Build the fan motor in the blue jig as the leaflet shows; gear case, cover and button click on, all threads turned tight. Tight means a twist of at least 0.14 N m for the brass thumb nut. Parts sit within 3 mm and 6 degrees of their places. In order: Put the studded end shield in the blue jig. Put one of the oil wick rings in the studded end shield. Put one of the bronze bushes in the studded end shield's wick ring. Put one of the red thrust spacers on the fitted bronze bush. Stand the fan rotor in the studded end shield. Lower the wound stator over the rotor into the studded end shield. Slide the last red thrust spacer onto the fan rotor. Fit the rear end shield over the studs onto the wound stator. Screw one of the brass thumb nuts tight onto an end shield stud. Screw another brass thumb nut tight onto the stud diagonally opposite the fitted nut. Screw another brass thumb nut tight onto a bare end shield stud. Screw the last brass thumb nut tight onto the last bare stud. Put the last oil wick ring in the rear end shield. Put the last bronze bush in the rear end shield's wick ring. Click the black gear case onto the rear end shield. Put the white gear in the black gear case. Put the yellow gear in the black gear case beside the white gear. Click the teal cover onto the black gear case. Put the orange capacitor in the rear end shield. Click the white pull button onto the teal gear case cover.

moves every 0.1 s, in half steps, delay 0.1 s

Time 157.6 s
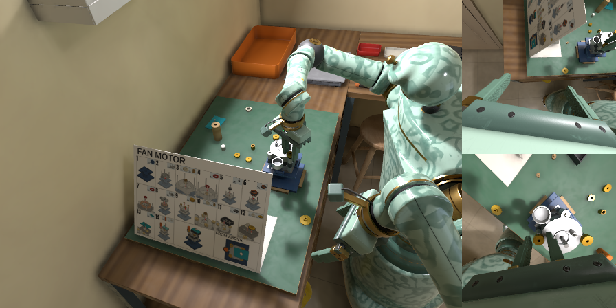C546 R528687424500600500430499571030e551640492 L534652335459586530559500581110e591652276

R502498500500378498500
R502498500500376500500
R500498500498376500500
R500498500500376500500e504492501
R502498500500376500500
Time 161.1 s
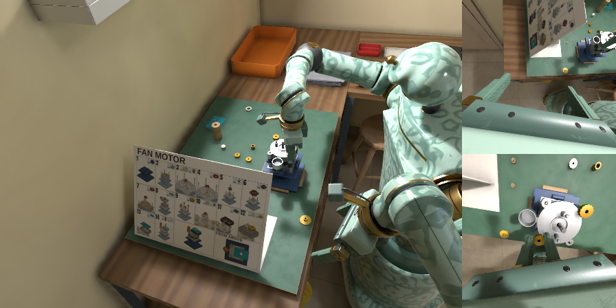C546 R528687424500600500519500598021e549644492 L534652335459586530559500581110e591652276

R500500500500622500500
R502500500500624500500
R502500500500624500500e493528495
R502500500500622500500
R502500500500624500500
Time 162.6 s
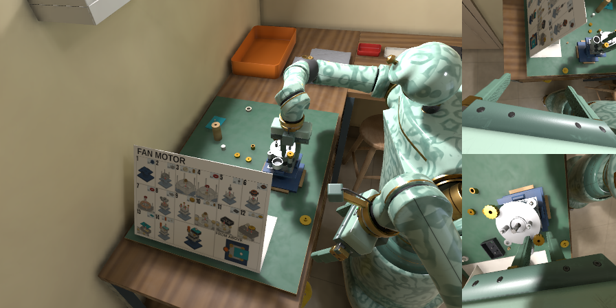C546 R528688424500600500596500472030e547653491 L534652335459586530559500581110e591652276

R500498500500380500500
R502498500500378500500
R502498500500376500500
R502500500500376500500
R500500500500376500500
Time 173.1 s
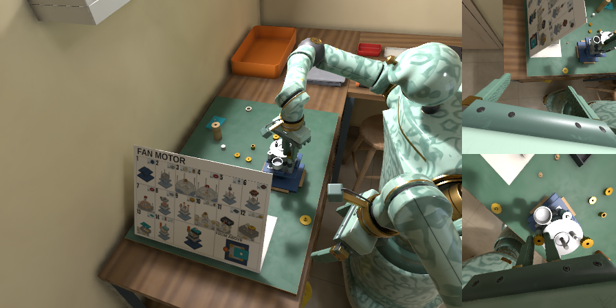C546 R528688424500600500453500589021e551640492 L534652335459586530559500581110e590653276

R502500500500624500500
R502500500500624500500
R502500500500624500500
R502500500500624500500
R502500500500624500500e492528497
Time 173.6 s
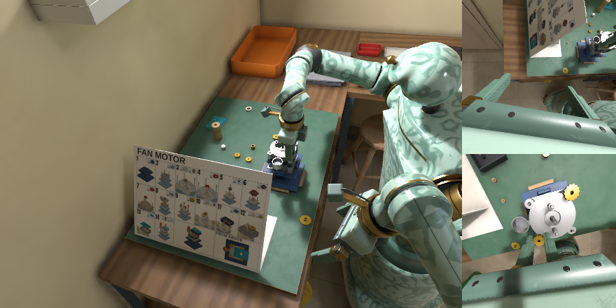C546 R528688424500600500550500587021e549644492 L534652335459586530559500581110e591652276

R502500500500622500500
R502500500500624500500
R502500500500624500500
R502500500500622500500
R502500500500616500500
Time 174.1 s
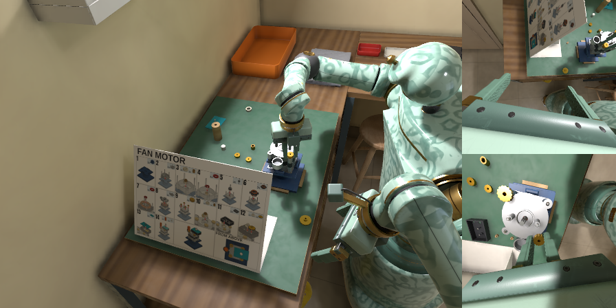C546 R528688424500600501600500494021e548650491 L534652335459586530559500581110e591652276

R502500500500574500500
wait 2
R502500500500500500500
hold
R502500500500496500510
R502498500500480500509
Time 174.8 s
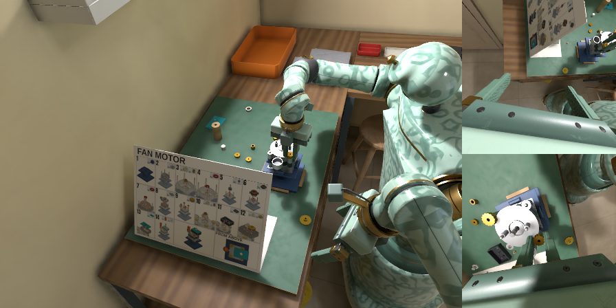C546 R528688424500600501588500452021e547653491 L534652335459586530559500581110e591652276

R500498500500458500500
R500498500500424500500e502490502
R502500500500394500500
R500498500498380500500
R500498500500376500500
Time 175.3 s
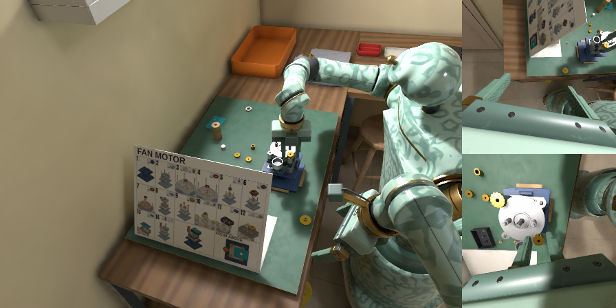C546 R528688424500600501600500502030e547651491 L534652335459586530559500581110e590653276

R502498500500376500500
R502500500500376500500
R500498500500378500500
R500498500500378500500
R502498500500378500500
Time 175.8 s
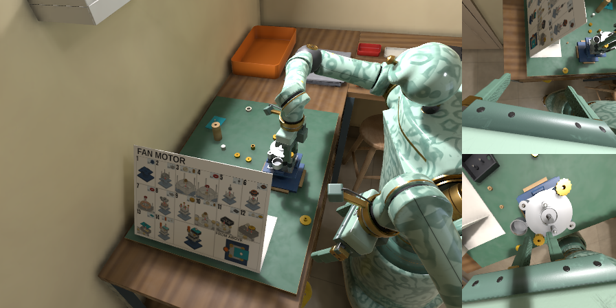C546 R528688424500600501533499594030e550642492 L534652335459586530559500581110e590653276

R502498500498376500500
R500500500498376500500e504488501
R500500500500378500500
R502500500500376500500
R502498500500376500500
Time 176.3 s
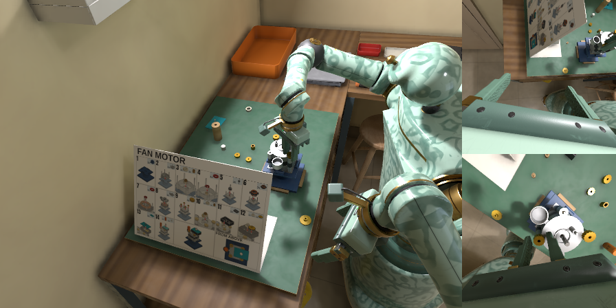C546 R528688424500600500438500579030e551639492 L534652335459586530559500581110e590653276

R502498502500378500500
R500498500500378500500
R500498500500378500500
R502498500500376500500
R502500500500376500500
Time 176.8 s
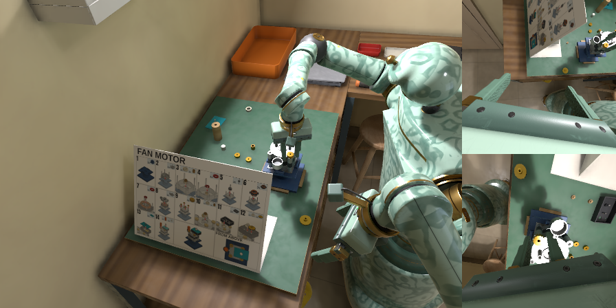C546 R528688424500600500402500480030e552635492 L534652335459586530559500581110e590653276

R502500500500376498500
R500500500500378498500e502496500
R500498500500378500500
R502498500500378500500
R502498500500384500500
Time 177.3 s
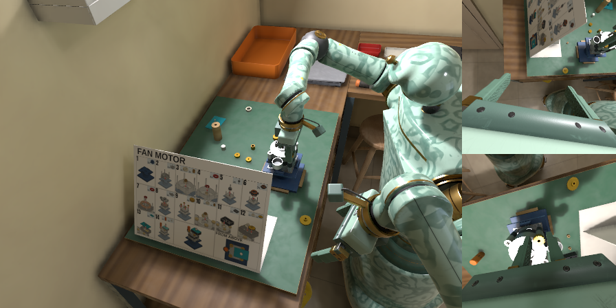C546 R528688424500600500484500401030e554632492 L534652335459586530559500581110e591652276

R500500500500424500500
R500500500500470500500
hold
R502498500
R502498500500504500470
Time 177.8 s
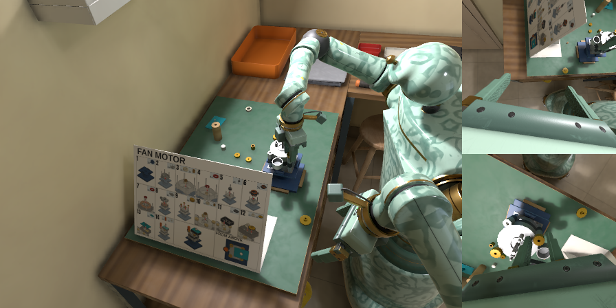C546 R528688424500600501529500404030e554631491 L534652335459586530559500581110e591652276

R502498500500520500500
R502500500500542500500
R502500500500578500500
R502500500500606500500
R502500500500622500500
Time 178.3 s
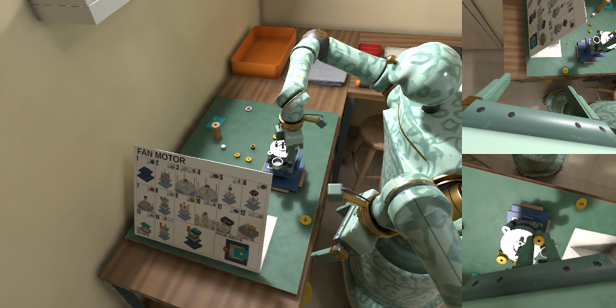C546 R528688424500600501499501400021e554632491 L534652335459586530559500581110e591652276

R502500500500624500500
R502500500500624500500e492516503
R502500500500624500500
R502500500500624500500
R502500500500622500500
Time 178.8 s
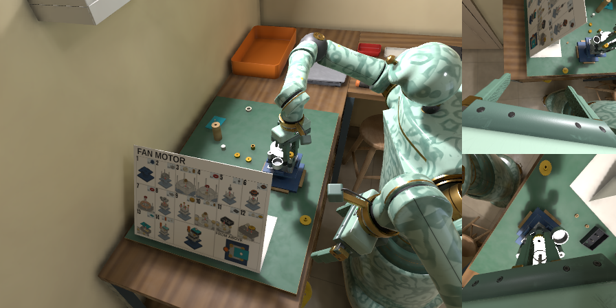C546 R528688424500600500410501456021e552635492 L534652335459586530559500581110e591652276

R502500500500622500500
R502500500502624500500
R502500500502624500500
R502500500500622500500
R502500500500624502500e493522503
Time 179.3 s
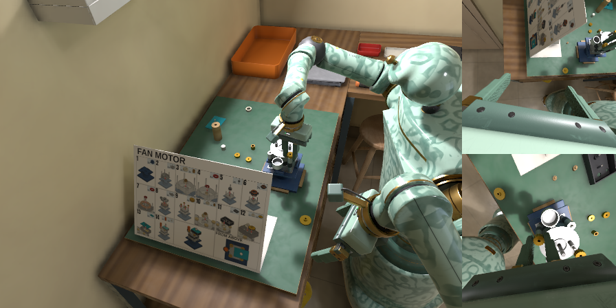C546 R528688424500600500420500560021e551638492 L534652335459586530559500581110e591652276

R502500500500624500500
R502500500500622500500
R502500500500622500500
R502500500500624500500
R502500500500624500500
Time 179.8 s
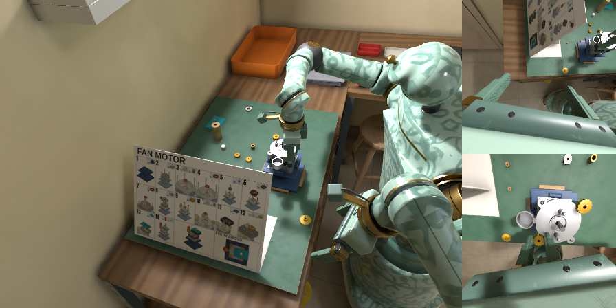C546 R528688424500600500518500598021e550642492 L534652335459586530559500581110e591652276

R502500500500624500500e492526497
R502500500500624500500
R502500500500624500500
R502500500500622500500
R502500500500624500500
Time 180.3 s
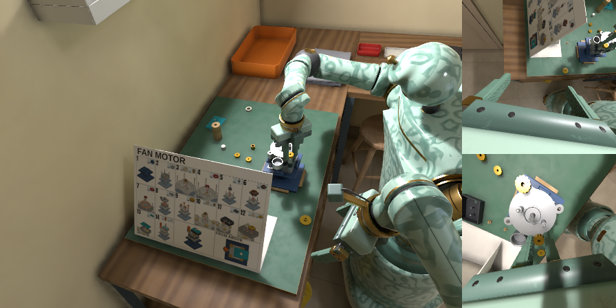C546 R528688424500600501599500517021e548650492 L534652335459586530559500581110e591652276

R502500500500616500500
R502500500500576500500
hold
hold
hold
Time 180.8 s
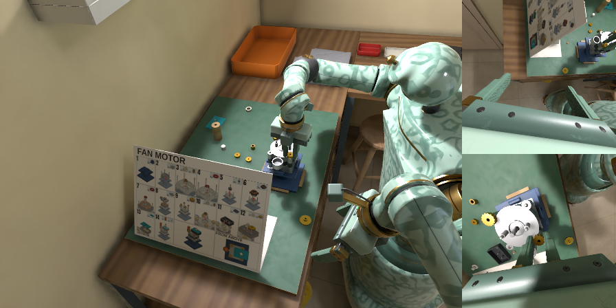C546 R528688424500600501588500452021e547653491 L534652335459586530559500581110e591652276

R500498500500480500510
R500498500500456500509e500498500
R502498500500422500500
R502500500500394500500
R500498500500378500500
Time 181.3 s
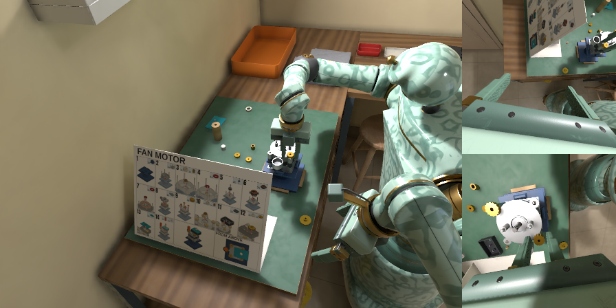C546 R528688424500600501598500480030e547652491 L534652335459586530559500581110e590653276

R502498500500376500500
R502498500498376500500
R502498500498376500500
R500498500500376500500
R500498500500378500500
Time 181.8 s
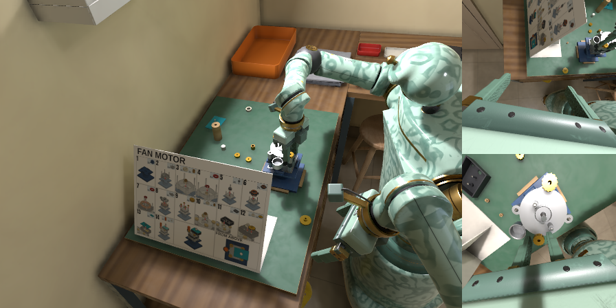C546 R528688424500600500562500579030e549645492 L534652335459586530559500581110e590653276

R500500500500378500500
R502500500500378500500
R502498500500376500500e504486499
R502498500500376500500
R500498500500378500500
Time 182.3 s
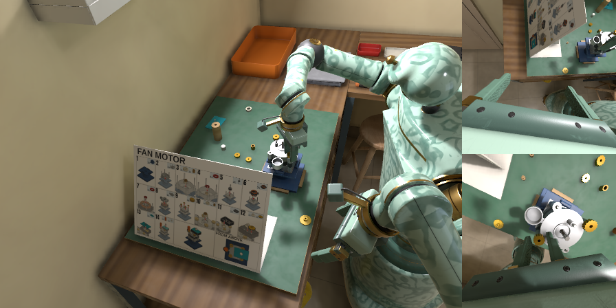C546 R528688424500600501447500585030e551639492 L534652335459586530559500581110e591652276

R500500500500376500500
R502500500500376500500
R502498500498376500500
R500498502498378500500
R500500502500378498500
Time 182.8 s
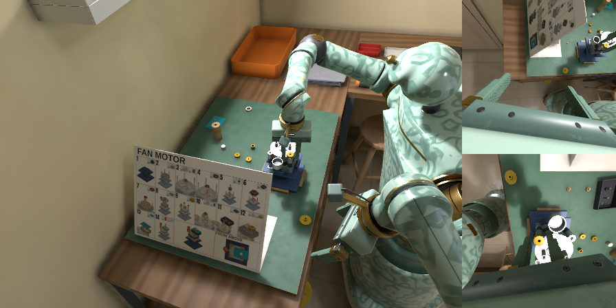C546 R528688424500600500400500502030e552635492 L534652335459586530559500581110e591652276

R500500500500376500500
R502498498500376500500
R502498500500378500500
R502498500500378500500
R502498500500378500500
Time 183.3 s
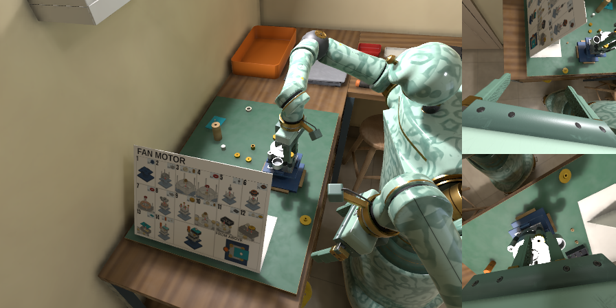C546 R528688424500600500454500411030e553632492 L534652335459586530559500581110e591652276

R502500500500384500500
R500500500500426500500
hold
R502498500500496500500
R502498500
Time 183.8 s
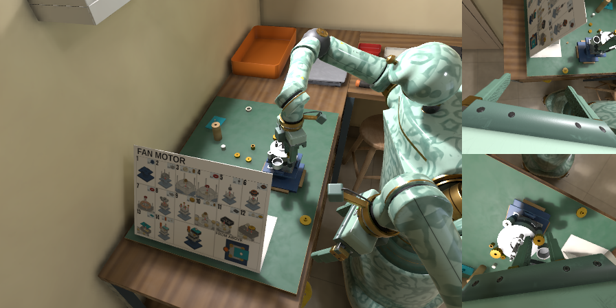C546 R528688424500600500529500404030e554631491 L534652335459586530559500581110e591652276

hold
R500500500500504500470
R500500500500516500500
R502500500500534500500e496510501
R502500500500568500500
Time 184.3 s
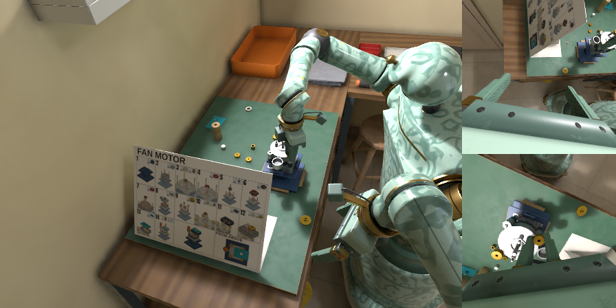C546 R528688424500600500521500402021e554631491 L534652335459586530559500581110e591652276

R502500500500600500500
R502500500500614500500
R500500500500618500500
R500500500500616500500
R502500500500618500500
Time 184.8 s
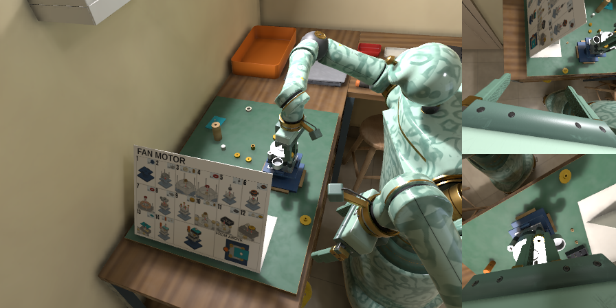C546 R528688424500600500436500423021e553633492 L534652335459586530559500581110e590653276

R502500500500618500500
R502500500500618500500
R502500500500618500500
R502500500500616500500e492520499
R502500500500616500500
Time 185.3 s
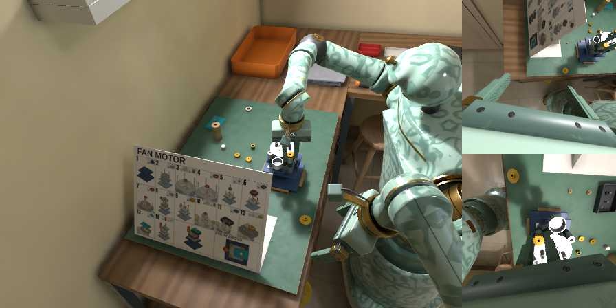C546 R528688424500600500402500518021e552635492 L534652335459586530559500581110e590653276

R502500500500618500500
R502500500500618500500
R502500500500618500500
R502500500500618500500
R502500500500618500500
